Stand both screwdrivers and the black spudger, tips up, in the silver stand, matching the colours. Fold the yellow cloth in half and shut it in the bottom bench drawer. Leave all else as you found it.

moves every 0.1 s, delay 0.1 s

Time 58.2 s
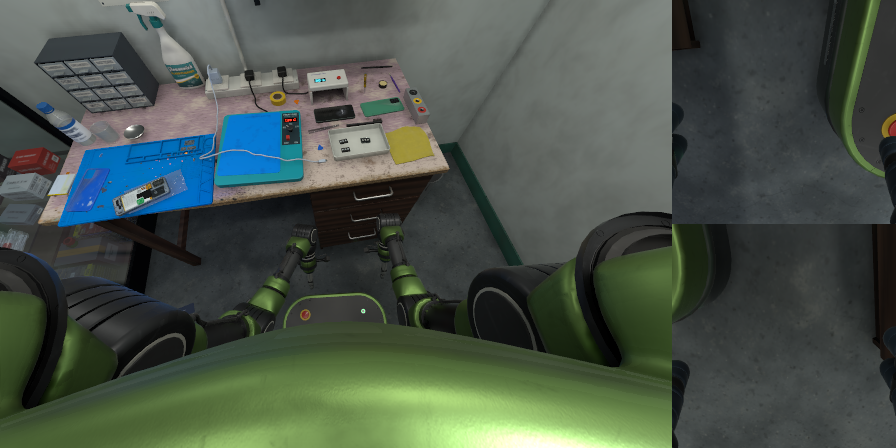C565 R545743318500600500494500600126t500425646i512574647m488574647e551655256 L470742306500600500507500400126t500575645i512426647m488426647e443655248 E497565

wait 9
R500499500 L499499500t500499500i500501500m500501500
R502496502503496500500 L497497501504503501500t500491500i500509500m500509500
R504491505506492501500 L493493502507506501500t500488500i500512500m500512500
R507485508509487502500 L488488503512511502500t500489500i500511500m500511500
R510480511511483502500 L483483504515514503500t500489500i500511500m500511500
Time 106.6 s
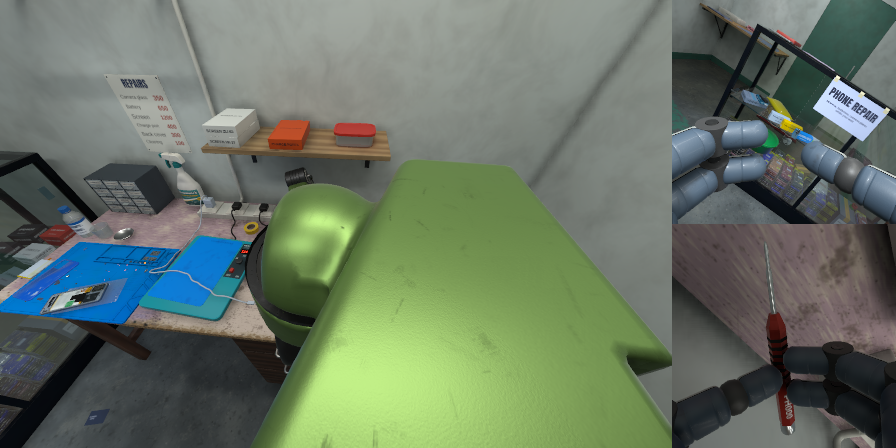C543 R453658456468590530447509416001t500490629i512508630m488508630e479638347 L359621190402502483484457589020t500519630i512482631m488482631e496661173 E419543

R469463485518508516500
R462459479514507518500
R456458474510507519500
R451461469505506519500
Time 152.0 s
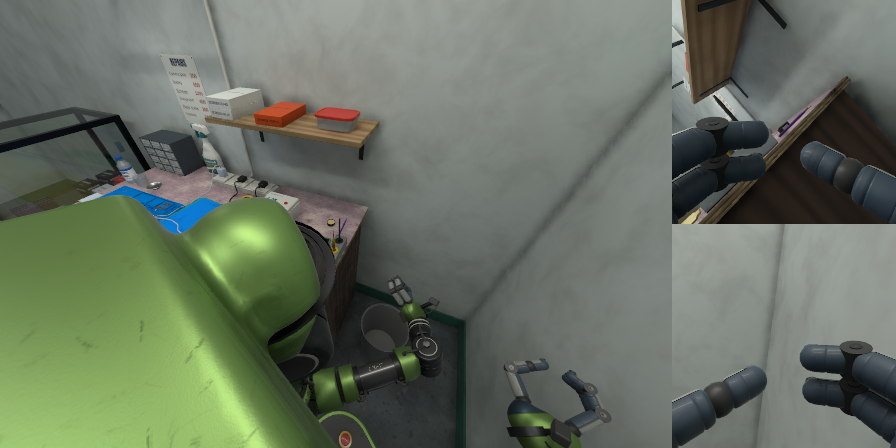C541 R599619284560471575572478434020t500481629i512518631m488518631e522661173 L546656360466472590554573543020t500519629i512482631m488482631e472663280 E559541

R500495501500501495500 L522518472493515514500
R499494500500501495500 L524520468492517516500
R499494501501501494500 L525520467492517516500
R499494501501501494500 L525521467492518517500
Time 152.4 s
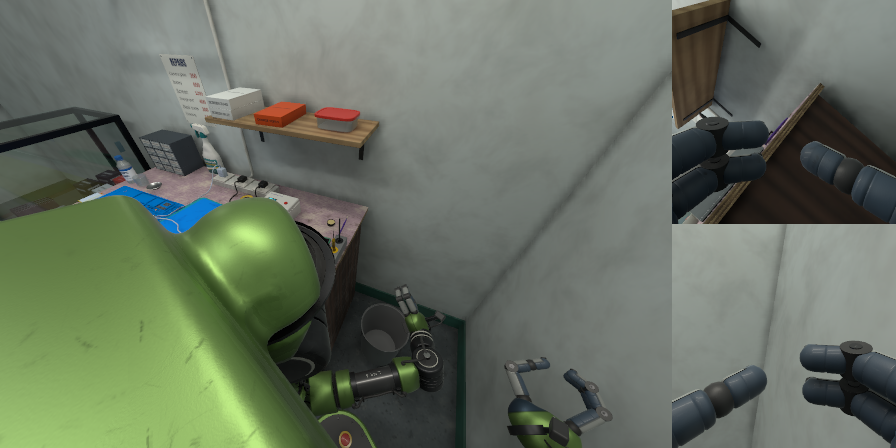C541 R600618285559468574570475434020t500481629i512518631m488518631e522661174 L552662352482475595549582531020t500519629i512482631m488482631e468663280 E559541

R499495501501501494500 L524522467493518517500
R499495500500501494500 L524522467493518517500
R499495500500501494500 L524522466493518516500
R500494500500501495500 L525522466492518516500
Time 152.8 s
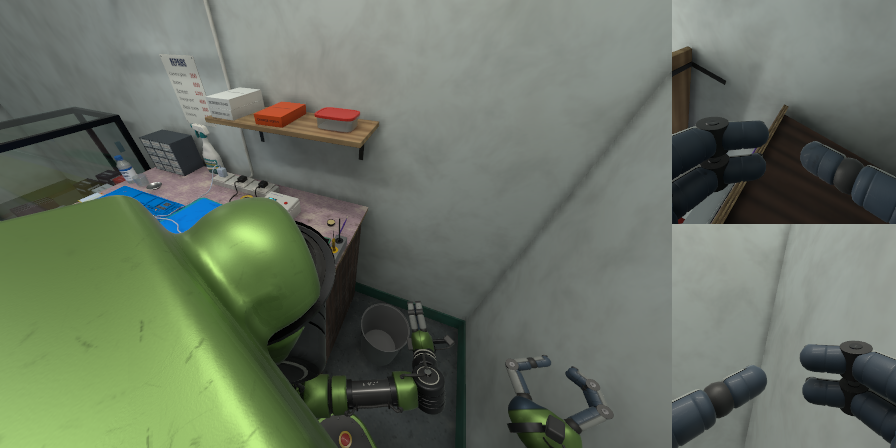C541 R599616285557464573568471433020t500481629i512518631m488518631e523661174 L561669342506482598536592515020t500519629i512482631m488482631e465662282 E559541

R500494501501502495500 L525522466492518516500
R500494501501502495500 L525522465492518516500
R499495501501501494500 L524522465493518516500
R499495500500501494500 L524522464493518516500
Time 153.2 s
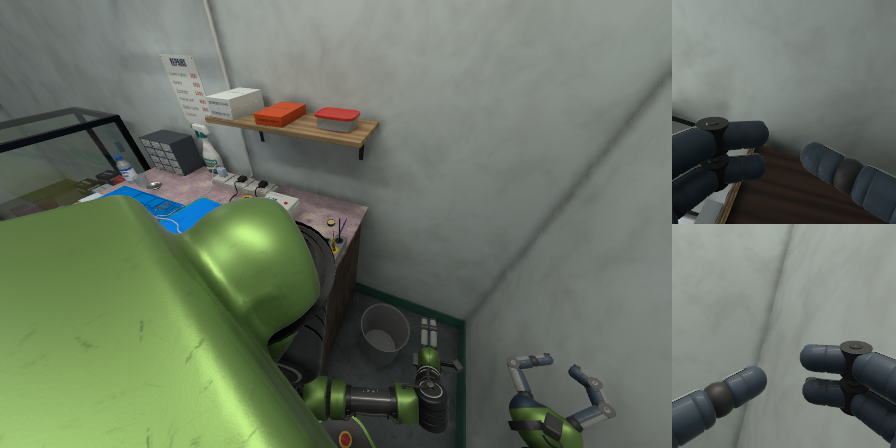C541 R599614285557460572565467431020t500481629i512518631m488518631e524661174 L570677331528494596521598500020t500519629i512482631m488482631e465662283 E559541

R499496500500501495500 L523522464493518516500
R499495500500501496500 L524522464492519516500
R499496501501501496500 L523522464492519516500
R499496501501501496500 L523522464493519516500
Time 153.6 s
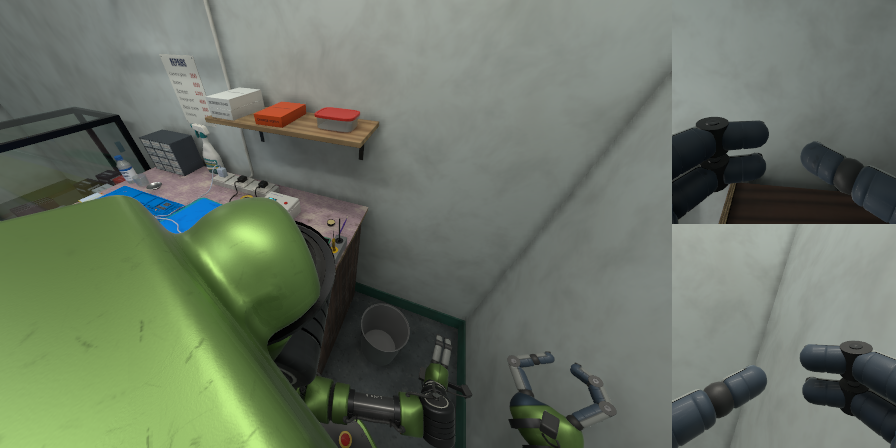C541 R599613285555457572562464430020t500481629i512518631m488518631e524661175 L578684319546508588501600490020t500519629i512482631m488482631e467662284 E559541

R499497501501501496500 L522522463493519516500
R499497500500501497500 L522522463493519516500
R499497500500501497500 L522522463492519516500
R499497500 L521522464493519515500
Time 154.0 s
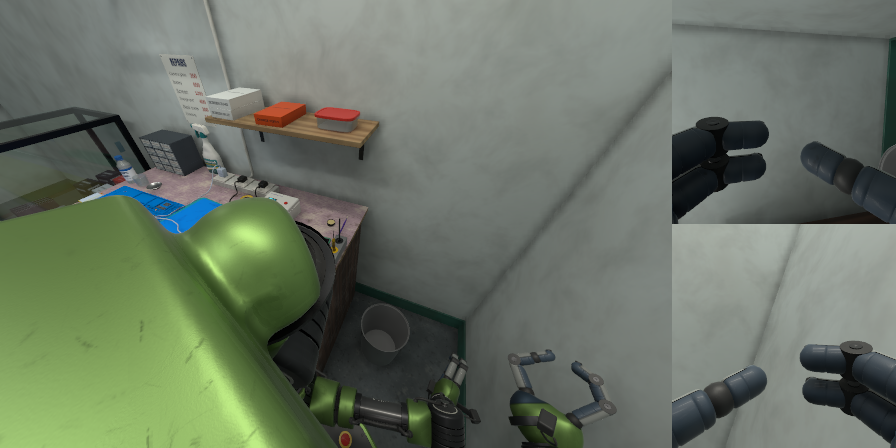C541 R599612286554454571560462429020t500481629i512518631m488518631e525661175 L586692307561524575481597484020t500519629i512482631m488482631e471663283 E559541

R499497500500500498500 L520520465493519514500
R499498500500500498500 L518519468493517513500
R499498500500500498500 L515515474494514511500
L511511480495511508500
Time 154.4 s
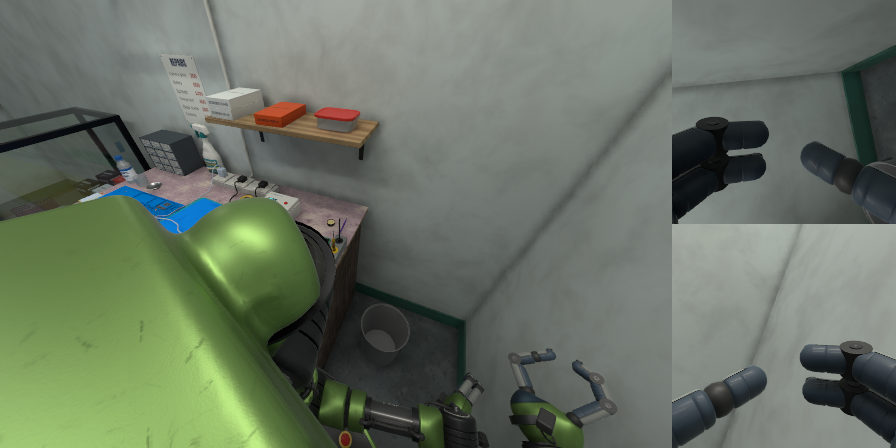C541 R599611286553453570558460429020t500481629i512518631m488518631e525662175 L593700295570541559462591483020t500519629i512482631m488482631e477663282 E559541

L506506488497507505500
hold
hold
hold
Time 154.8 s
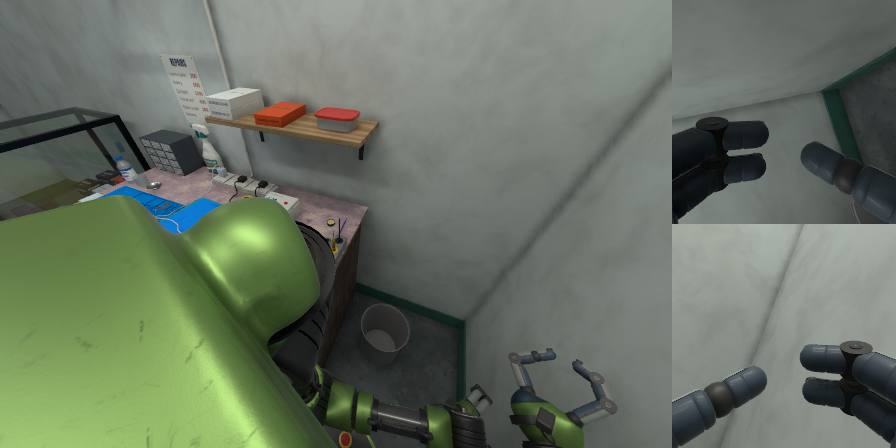C541 R599611286553452570558460429020t500481629i512518631m488518631e525662176 L596703290572548551454587483020t500519629i512482631m488482631e480663282 E559541

hold
hold
hold
L500499501
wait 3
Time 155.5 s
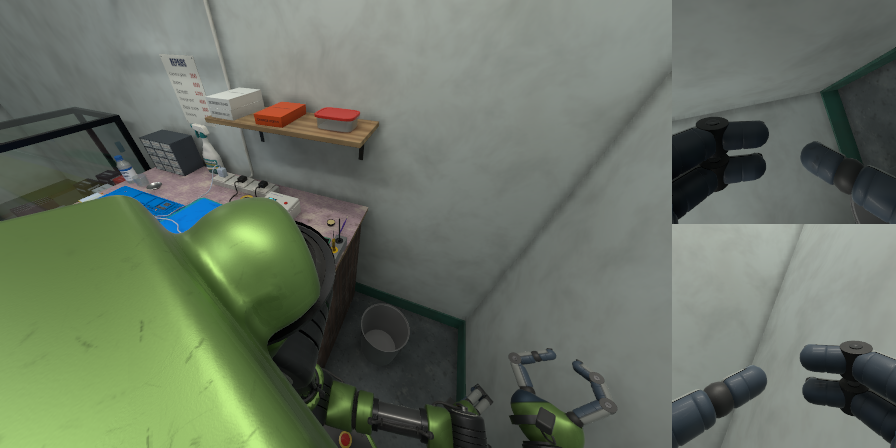C541 R599611286553452570558460429020t500481629i512518631m488518631e525662176 L597703290572548550453587483020t500519629i512482631m488482631e480663282 E559541

hold
B498501501
B494503505
B487506511
B479510517
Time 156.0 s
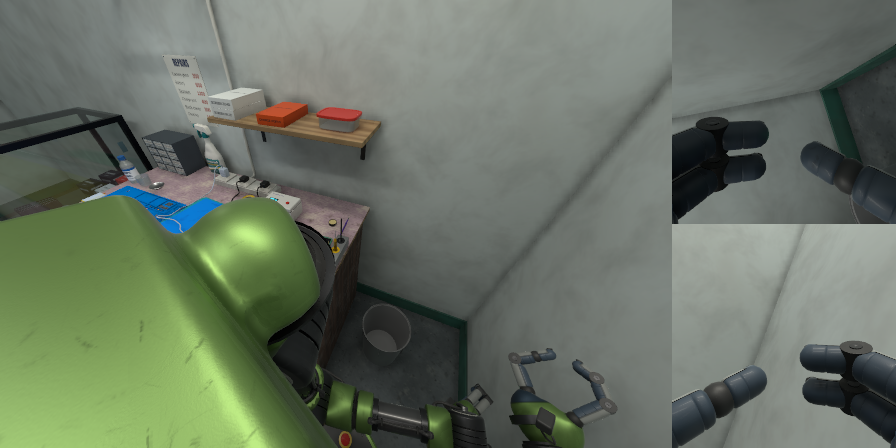C541 R599611286553452570558460429020t500481629i512518631m488518631e524662176 L596703290572548550453587483020t500519629i512482631m488482631e480663282 E559541

B471514523
R497498500 B465517528
B459519533
B453522538
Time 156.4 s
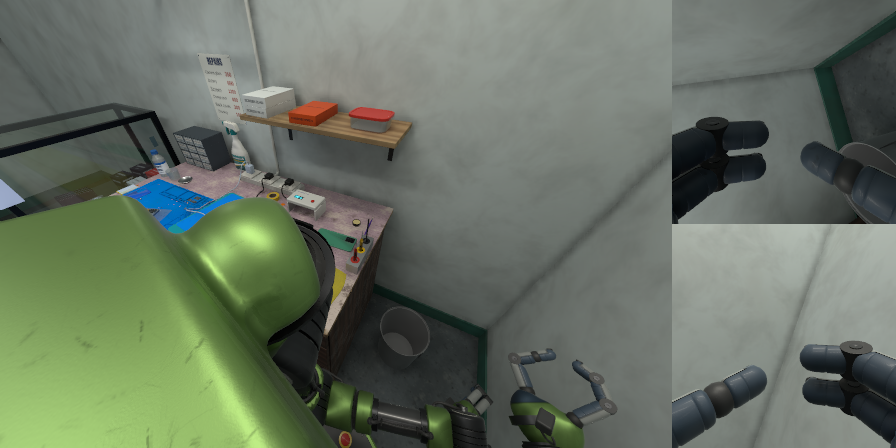C541 R599611286553452570558460429020t500481629i512518631m488518631e526661175 L596703290572548550453587483020t500519629i512482631m488482631e483663282 E559541

B448524542
B443526545
B439527548
B436528551
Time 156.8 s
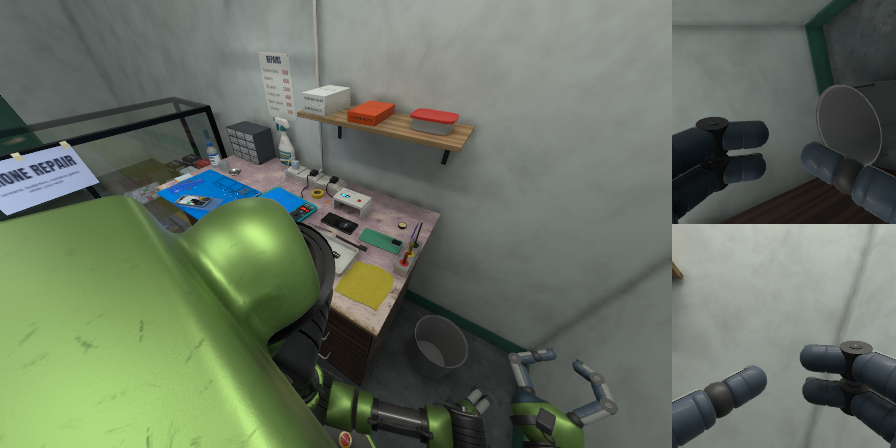C541 R599611286553452570558460429020t500481629i512518631m488518631e527661175 L596703290572548550453587483020t500519629i512482631m488482631e484663282 E559541

B435529553
B433530554
B433530554
B433529553
